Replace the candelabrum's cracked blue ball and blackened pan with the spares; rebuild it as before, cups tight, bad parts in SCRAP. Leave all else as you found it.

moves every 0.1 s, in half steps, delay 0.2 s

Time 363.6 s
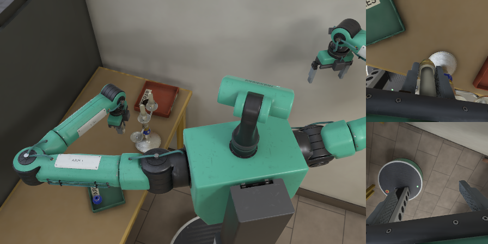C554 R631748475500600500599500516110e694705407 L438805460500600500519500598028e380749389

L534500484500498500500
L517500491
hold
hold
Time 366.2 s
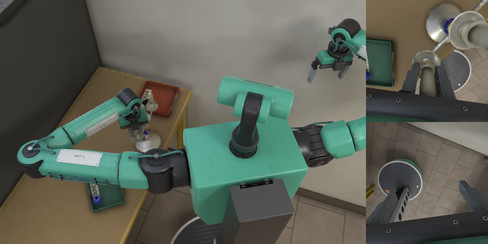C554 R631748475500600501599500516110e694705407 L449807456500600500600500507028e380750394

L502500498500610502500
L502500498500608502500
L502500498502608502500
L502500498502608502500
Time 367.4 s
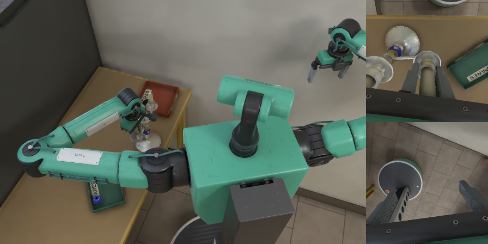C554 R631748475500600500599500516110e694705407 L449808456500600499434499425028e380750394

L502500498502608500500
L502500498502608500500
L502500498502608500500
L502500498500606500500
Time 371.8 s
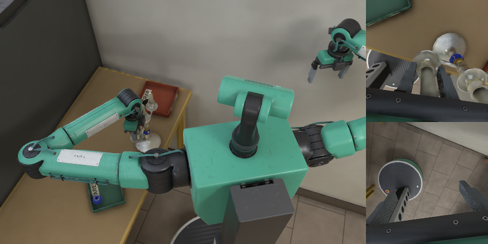C554 R631748475500600501599500516110e694705407 L449808456500600500500500600037e380751394

L500498498500484500500
L500498498500542500500
L500498498500584500500
L500498498500604500500e500494502
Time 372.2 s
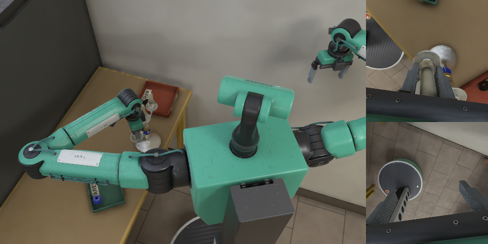C554 R631748475500600501599500516110e694705407 L449808456500600500468500595028e380752394

L500498498500612500500
L500498498500612502500
L500498498500614502500
L500498498500614502500
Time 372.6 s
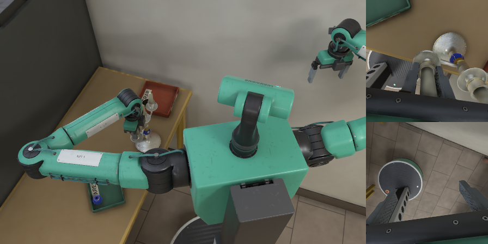C554 R631748475500600501599500516110e694705407 L449808456500600500541500591028e380751394

L500498498500612502500
L500498498500612502500e501492506
L500498498500612502500
L500498498500612502500
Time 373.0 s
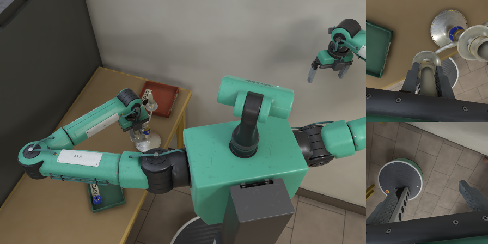C554 R631748475500600501599500516110e694705407 L449808456500600500595500532028e380751394

L500498498502612502500
L500498498502614502500
L502498498502614502500
L502498498502612502500e500498502
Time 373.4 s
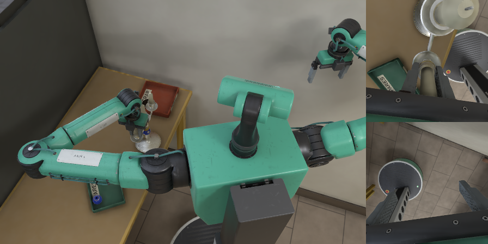C554 R631748475500600500599500516110e694705407 L449808456500600500588500453028e380751394

L502498500502612502500
L502498498502614502500
L502498498502614502500
L502498498502612500500e500496500
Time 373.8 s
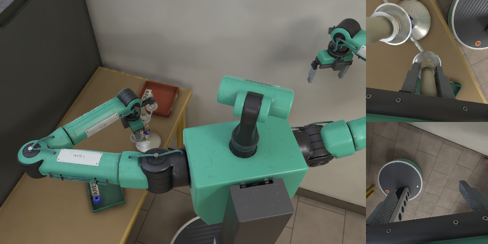C554 R631748475500600501599500516110e694705407 L449808456500600499526499403028e380751394

L502498498502612500500
L502498498502612500500
L502498498502612500500
L502498498502614500500e500496500
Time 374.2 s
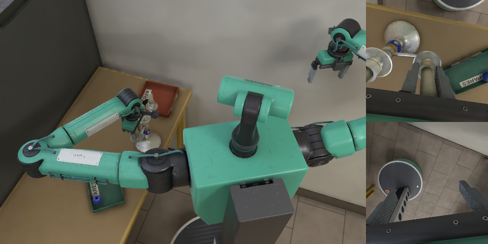C554 R631748475500600500599500516110e694705407 L449808456500600499447499415028e380751394

L502498498502614500500
L502498498502614500500
L502498498502612500500
L502498498502610500500e500494500
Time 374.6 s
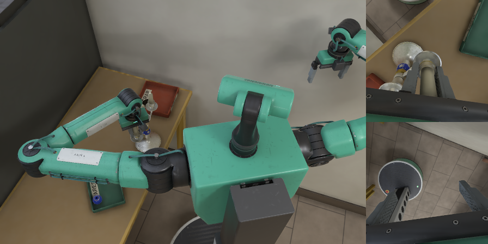C554 R631748475500600501599500516110e694705407 L449808456499600499402499481028e380750394

L500498498502598500500
L500498498500578500500
L500498498500544500500
hold
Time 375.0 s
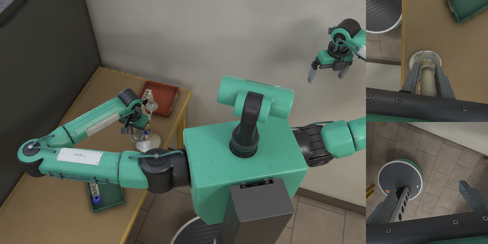C554 R631748475500600501599500516110e694705407 L449808456499600500415500552028e380750394

hold
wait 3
L499498496
hold
hold
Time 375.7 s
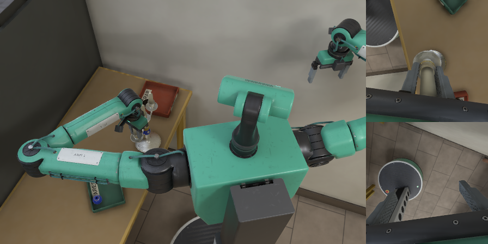C554 R631748475500600500599500516110e694705407 L449808456499600500422500563028e380750394

L497498496500472498510
L497498496500440498509
L499498496500412500500
L500498498500396500500
L500498500502388500500e500496502
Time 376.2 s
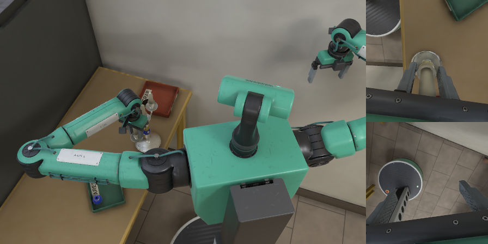C554 R631748475500600501599500516110e694705407 L449808455500600500405500530037e380750394

L500500500502386500500
L502498498500386500500
L502498498500388498500
L500498498500388498500
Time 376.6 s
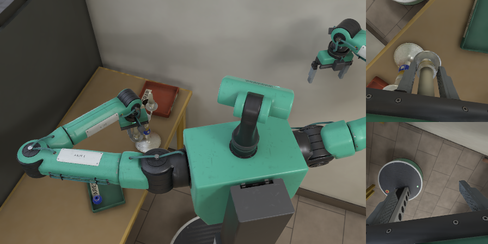C554 R631748475500600500599500516110e694705407 L449808456499600500413500451037e380750394

L500498498500386500500
L500500498500386500500e500500502
L502500498502388500500
L500498498502388500500
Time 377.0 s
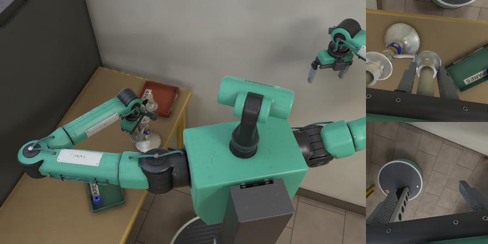C554 R631748475500600501599500516110e694705407 L449808456500600500476500403037e380751394

L500498498500388500500
L500498498500388498500e500494502
L500500498500388498500
L500498498502386500500
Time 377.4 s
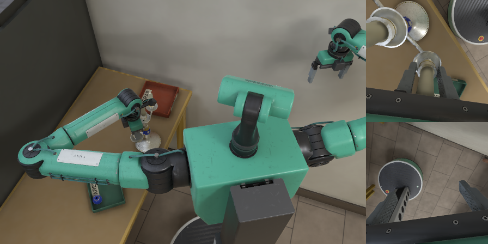C554 R631748475500600501599500516110e694705407 L449808456500600500555500416037e380750394

L500498498500386500500
L500498498500386500500
L500500498500388500500
L502500498500388500500
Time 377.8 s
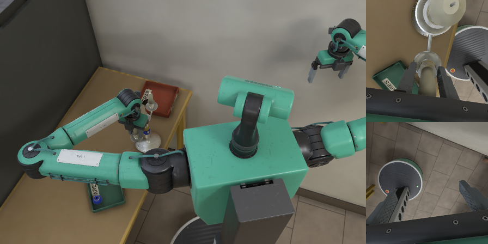C554 R631748475500600501599500516110e694705407 L449808456500600500599500483037e380751394

L502498498500388500500e501500504
L500498498500388500500
L500498498500388500500
L500500498500388500500
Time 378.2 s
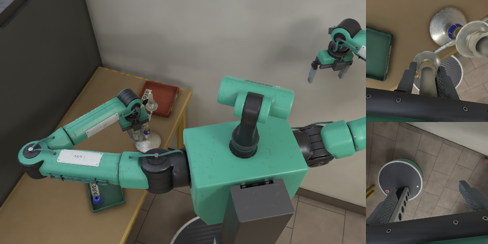C554 R631748475500600501599500516110e694705407 L449808456500600500580500560037e380751394

L500498498500386500500e498496500
L500498498502388500500
L500498498502390500500
L500500498500402498500
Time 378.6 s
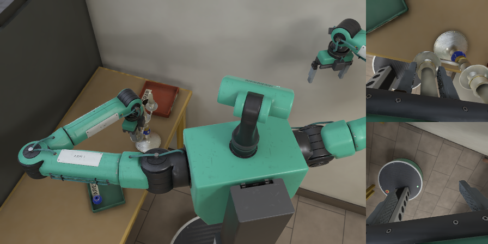C554 R631748475500600501599500516110e694705407 L449808456500600500510500599037e380751394

L500500498500428498463
L500498498500484500500
L502498498500542502500
L500498498500584502500
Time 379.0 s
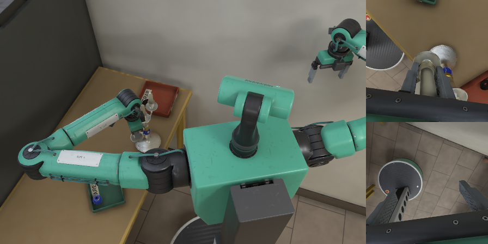C554 R631748475500600501599500516110e694705407 L449808456500600500464500593028e380752393

L500498498500604500500e503494506
L502498498500612502500
L502498498500614502500
L499498496500614502500
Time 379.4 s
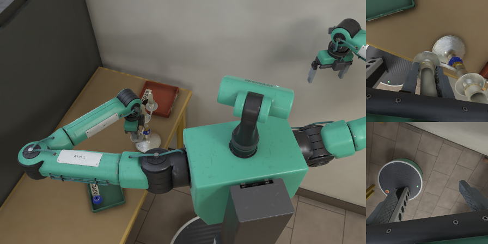C554 R631748475500600501599500516110e694705407 L449808456500600500531500595028e380751393

L499498496500612502500
L499498496500612502500
L499498496500612502500e498492502
L499498496500612502500
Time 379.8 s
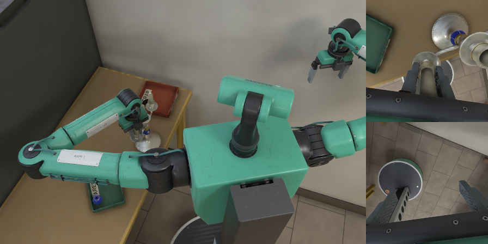C554 R631748475500600500599500516110e694705407 L449808456500600500591500542028e380752393

L499498496500614502500
L499498496502614502500
L499498496502614502500
L497498496500612502500
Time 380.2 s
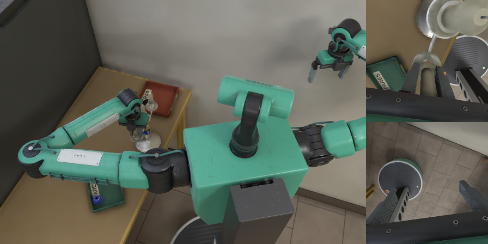C554 R631748475500600500599500516110e694705407 L449808456500600500592500462028e380751394

L497498496500612502500
L497498496502612502500e500492500
L497498496502612502500
L497498496502614502500
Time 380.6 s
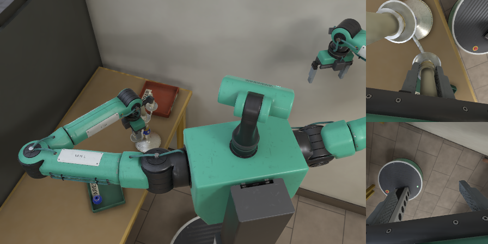C554 R631748475500600501599500516110e694705407 L449808456500600500536500407028e380751394

L497498496502614500500
L498498498502612500500
L498498498502612500500
L498498498502612500500e500492500
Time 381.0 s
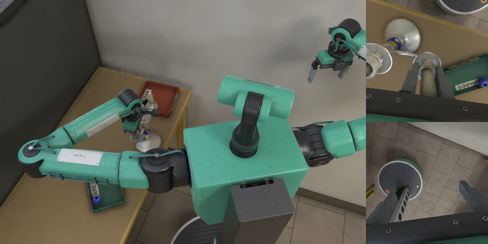C554 R631748475500600501599500516110e694705407 L449808456500600499456499410028e380751394

L498498498502612500500
L498498498502612500500
L498498498502614500500
L498498498502612500500
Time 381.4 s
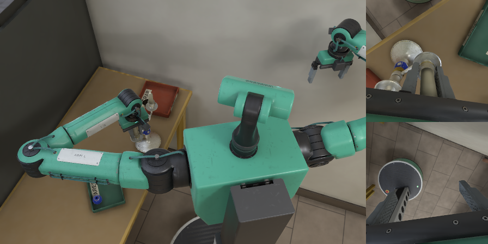C554 R631748475500600500599500516110e694705407 L449808455500600500404500471028e380750394

L500498500502610500500
L500498500500596500500
L500498500500578500500e498496500
L500498498502546500500
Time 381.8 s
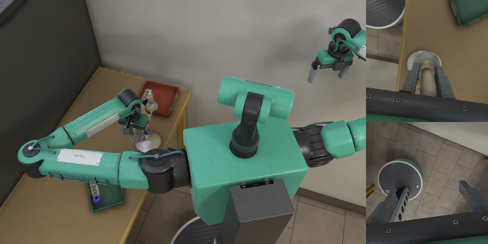C554 R631748475500600501599500516110e694705407 L449808456500600500411500546028e380750394

hold
hold
hold
L500498500500472500510
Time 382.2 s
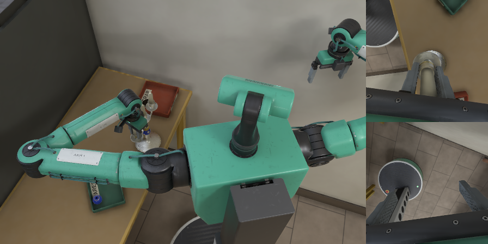C554 R631748475500600501599500516110e694705407 L449809456500600500422500563028e380750394

L500498500500440500509
L500498498502412500500
L500498498502398500500
L501500496502390498500e500496498
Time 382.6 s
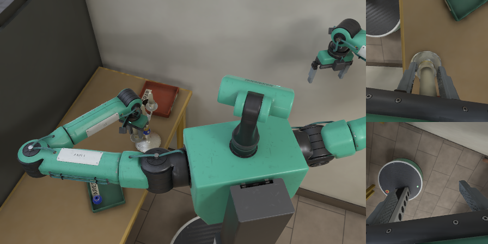C554 R631748475500600501599500516110e694705407 L449808456499600500405499530037e380750394

L502500498500388498500
L500498498500388498500
L500498498500388500500
L500498498500390500500
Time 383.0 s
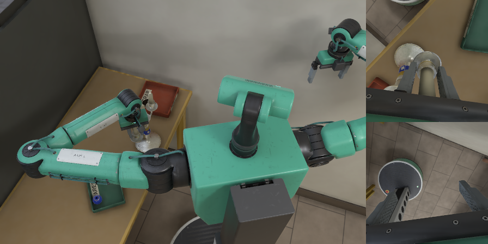C554 R631748475500600501599500516110e694705407 L449808456500600500412500452037e380750394

L500500498500390500500
L500500498500388500500e498498500
L500498498502388500500
L502498498502388500500
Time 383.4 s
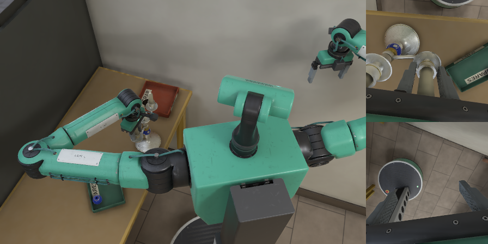C554 R631748475500600501599500516110e694705407 L449809456500600500474499403037e380751394

L502498498500390498500
L500498498500390498500
L500498498500388500500e501494504
L500500498500388500500
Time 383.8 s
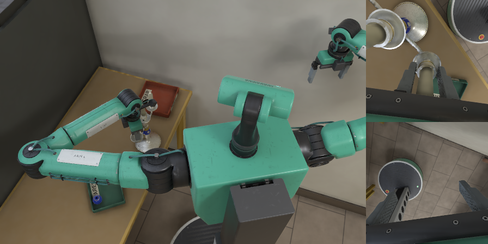C554 R631748475500600501599500516110e694705407 L449808456500600500552500415037e380751393

L500498498502388500500
L500498498500388500500
L500498498500390500500
L500500498500388500500
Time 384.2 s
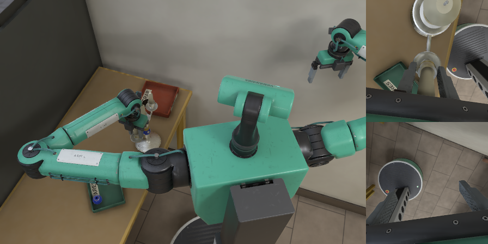C554 R631748475500600501599500516110e694705407 L449808456500600500598500479037e380751393

L500500498500388500500
L502498498500388500500e498496502
L502498498502392500500
L500498498502404500500
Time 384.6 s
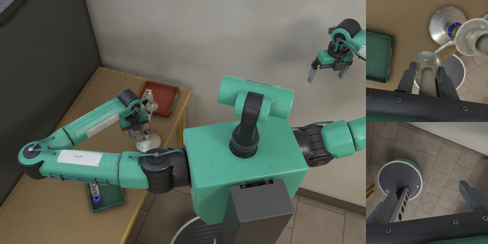C554 R631748475500600501599500516110e694705407 L449808456500600500582500557037e380751394

L500498498500422500500
L500498498500454500500
hold
L500500498
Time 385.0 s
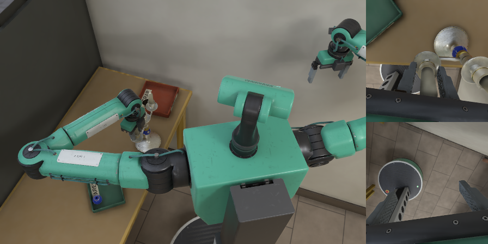C554 R631748475500600501599500516110e694705407 L449808456499600500540500591037e380751394

L500500498500502498463
hold
L500498498500500500500
hold
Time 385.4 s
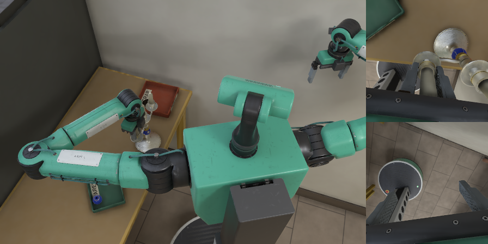C554 R631748475500600500599500516110e694705407 L449808456500600500540500592028e380751393

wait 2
L500500498500530500500
L500502498500562500500
L500502498500586502500
L500504498500602502500
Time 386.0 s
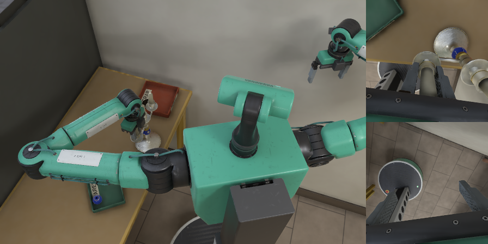C554 R631748475500600501599500516110e694705407 L449809456500600500553500585028e380752393

L499504496500610502500e500498502
L499504496500612502500
L499504496500612502500
L499504496500612502500
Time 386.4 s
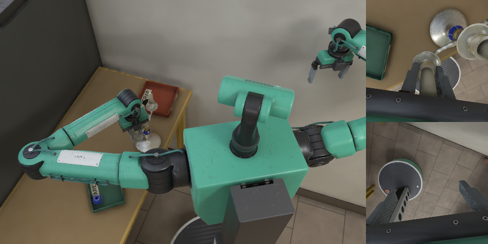C554 R631748475500600501599500516110e694705407 L449809456500600500596500528028e380751393

L499504496500612502500e501496504
L499504496500612502500
L499504496500612502500
L500498498500474500500
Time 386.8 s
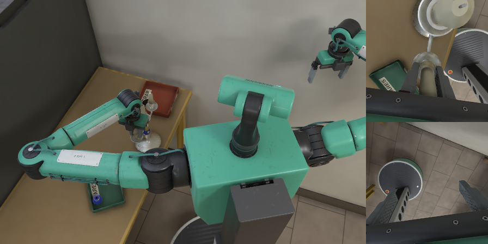C554 R631748475500600501599500516110e694705407 L449809456500600500587500450028e380751393

L500498500500426498500
hold
hold
hold
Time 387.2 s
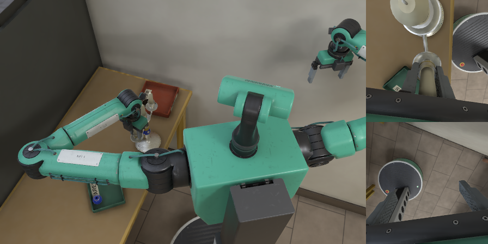C554 R631748475500600501599500516110e694705407 L449809456500600500588500452028e380751394

L500502500500508500500
L500506500500514500500
L500506500500520498500
L500506500500524500500
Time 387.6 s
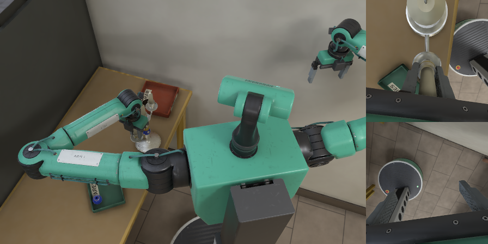C554 R631748475500600501599500516110e694705407 L449809456500600500586500450028e380751394

L500506500500524500500
L500506500500520500500
L500506500500512500500
hold
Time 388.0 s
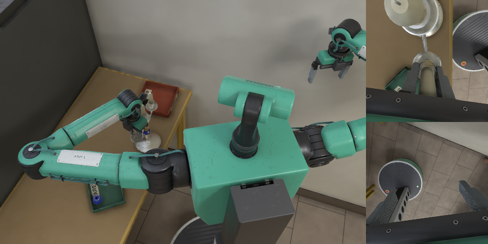C554 R631748475500600501599500516110e694705407 L449809456500600500578500438028e380751393

hold
L500502500
L500500500500504500517
L500498500
hold
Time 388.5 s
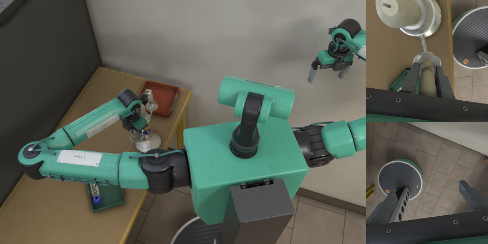C554 R631748475500600501599500516110e694705407 L449809456500600500577500436033e380751394

hold
L501498496
hold
hold
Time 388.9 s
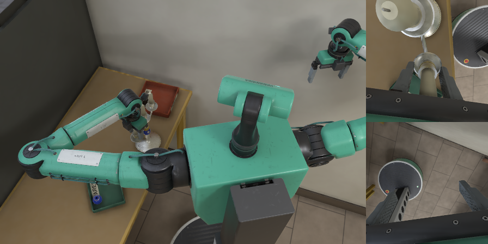C554 R631748475500600501599500516110e694705407 L449809456500600500576500435045e380751394

hold
L500484498
L500466498
L500438498
L499418496e499470504
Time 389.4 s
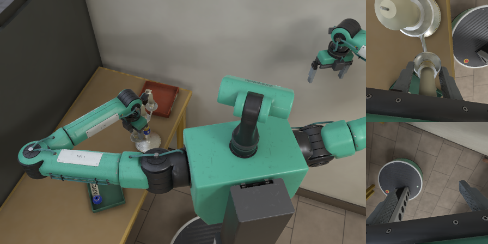C554 R631748475500600500599500516110e694705407 L449807456500600500576500435045e380751394

L499420496e499472504
L500434498500504500500
L502452502500522500500
L503462506500544500500
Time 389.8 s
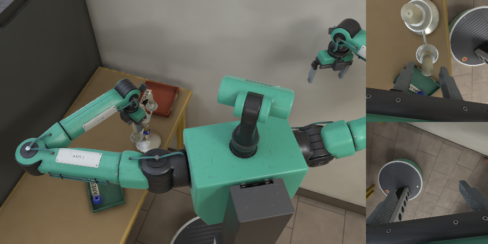C554 R631748475500600501599500516110e694705407 L449791456500600501576500435045e380746394

L504468512500570500500
L505472517500588500500
L507476521500598502500
L510480523500600502500e506496536
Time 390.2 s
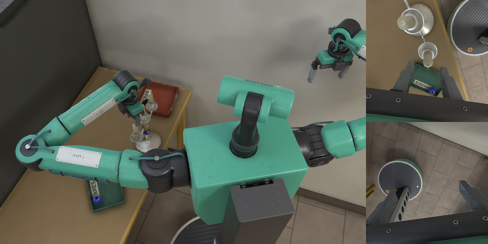C554 R631748475500600501599500516110e694705407 L450783458501600501546500411045e381745398

L510484527500600502500e508496535
L511486529500600500500e510498537
L511490529500602500500e510502537
L511494529500600502500e510504535
